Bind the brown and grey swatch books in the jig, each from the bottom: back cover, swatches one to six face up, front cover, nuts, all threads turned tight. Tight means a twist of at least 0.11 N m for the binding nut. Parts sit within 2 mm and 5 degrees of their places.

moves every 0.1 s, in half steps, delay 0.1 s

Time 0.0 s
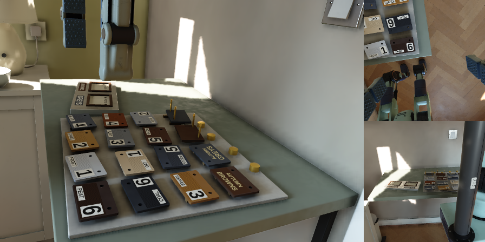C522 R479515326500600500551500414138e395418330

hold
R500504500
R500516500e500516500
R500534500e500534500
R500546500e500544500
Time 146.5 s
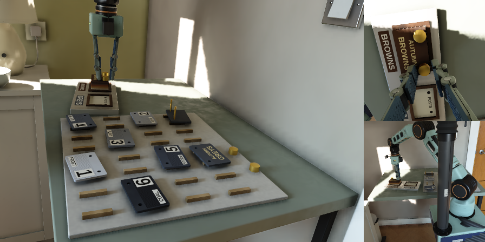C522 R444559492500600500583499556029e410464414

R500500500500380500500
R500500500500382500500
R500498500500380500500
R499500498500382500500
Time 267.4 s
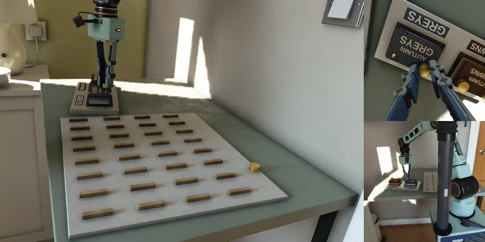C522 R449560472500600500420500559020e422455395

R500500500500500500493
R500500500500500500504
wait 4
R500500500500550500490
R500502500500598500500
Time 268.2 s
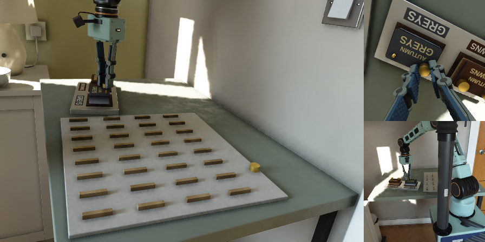C522 R449560472500600500420500559020e422455395

R498502501500614500500
R498500501500616500500
R498500501500616500500
R500500500500616500500
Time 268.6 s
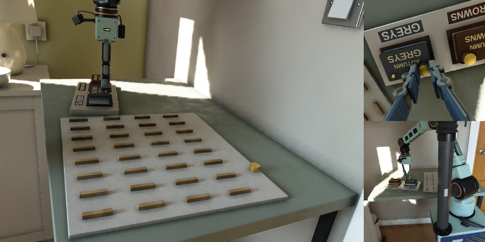C522 R449560472500600500487500599020e418454397

R501500502500616500500e473498512
R501502502500616500500
R501502502500616500500
R501500502498616501500
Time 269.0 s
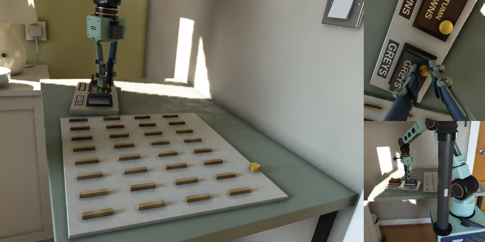C522 R449560472500600500575500566020e412454400

R501502502498616501500
R500502500500616500500
R502502499499616498500
R502502499498616501500e475504516
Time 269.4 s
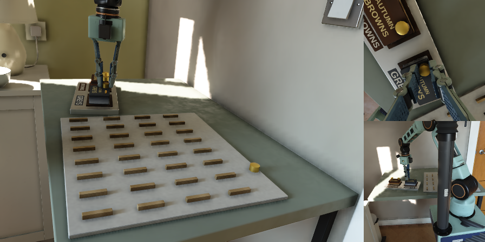C522 R449560472500600501599500485020e408454402

R502502499498616501500
R502502499498616501500
R500502497498616501500
R500502497498616501500
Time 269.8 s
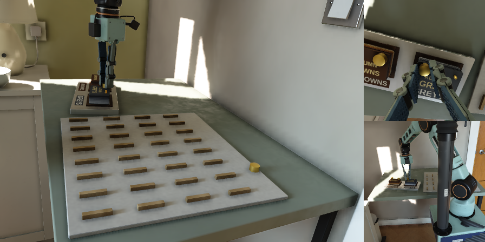C522 R450560472500600500560501420020e404455404

R500502497498616501500
R500502497498616501500
R500502497498616501500
R500502497497614500500e470510517
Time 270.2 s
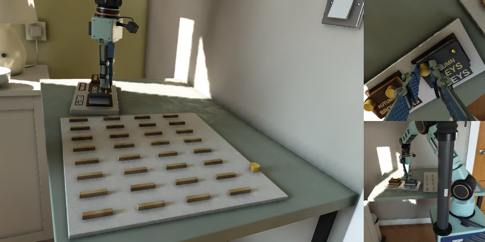C522 R450560472499600501478500402020e400456407

R500502497497602500500
R499502498497590500500
R499500498498586501500
R497500500498586501500
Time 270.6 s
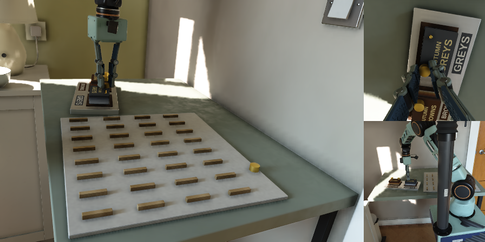C522 R450560472500600500416500445019e395458410

R498500501500584500500
R498500501500580500500
R500500500498550501500
hold
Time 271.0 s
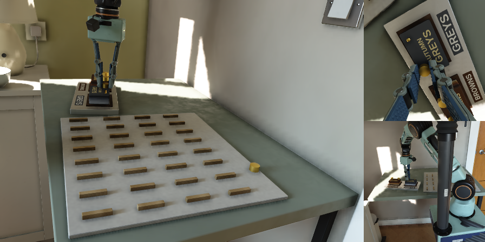C522 R449560472500600501400500504020e391459412

R500500500500502500500
hold
R500500500500500500510
hold
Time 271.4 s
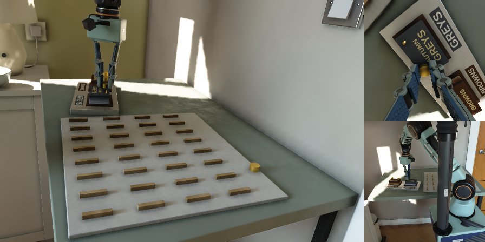C522 R449560472500600500401500511019e391460412

hold
hold
R500498500
R500480500
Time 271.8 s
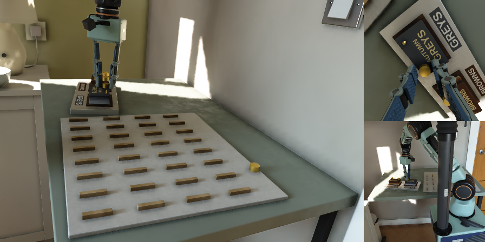C522 R449560472499600500401499511029e391460412

R506460495
R532458473500494500500e509486482
R561468448500484500500e524484479
R577484433500468500500e537484476
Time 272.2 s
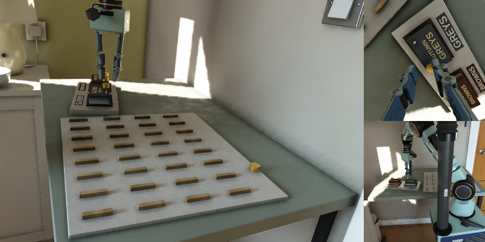C522 R454552468500600500400500508029e391458410

R580494430500452500500
R582498430502436499500
R584500429502422499500
R583500427500416500500
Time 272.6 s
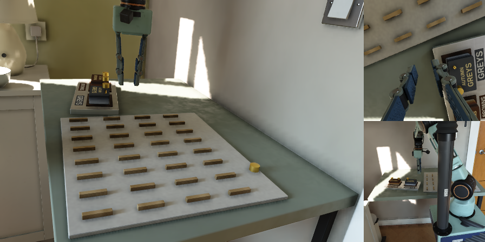C522 R472551452500600501405500468029e401454404

R582500430499414498500
R582500430500412497500
R584500429502412499500
R584498429502412499500
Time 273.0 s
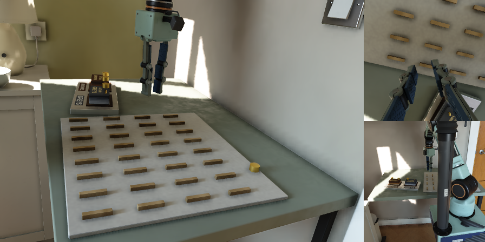C522 R492551434499600500451500413029e416454397

R584500429502412499500
R581500431502414499500
R583500427500412497500
R584500429500412497500
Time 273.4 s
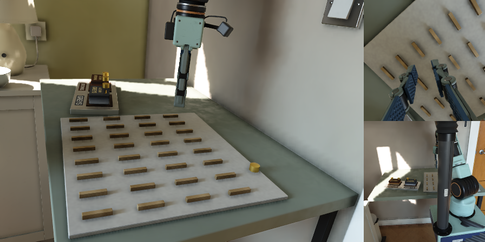C522 R508551420499600500506500400029e426456393

R584498429500412497500
R584502429499412498500
R581502431499414498500e562534474
R582508430502416499500e564538470
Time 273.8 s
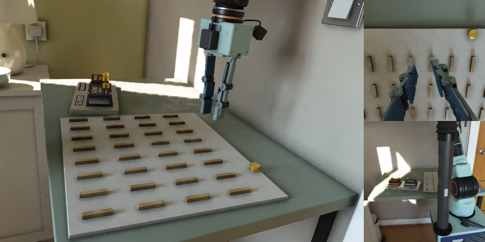C522 R528551402500600500572500431029e443463385

R581516429502422499500
R578532434500438497500
R567546443500452497500
R546552464499470498500
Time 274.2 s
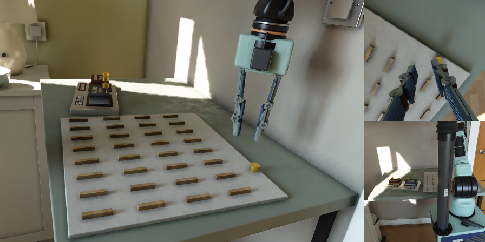C522 R543556389500600500595500469029e455470379

R520546483499486498500
R506528498
hold
hold
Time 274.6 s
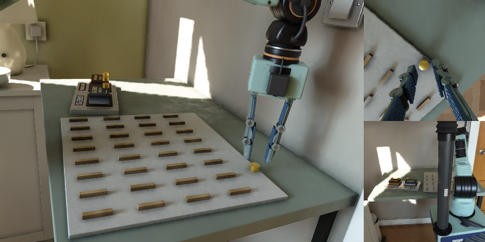C522 R547564385500600500598500479029e461477376

hold
R500510500
R500522500500502500500
R500530500
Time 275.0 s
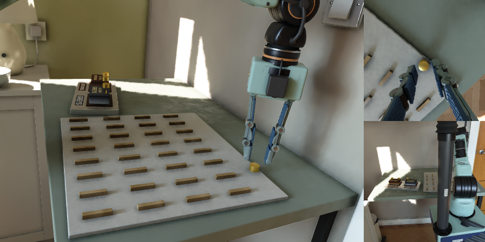C522 R547566385500600500598500478029e461477376

R500526500500500500485
R500516500
hold
hold
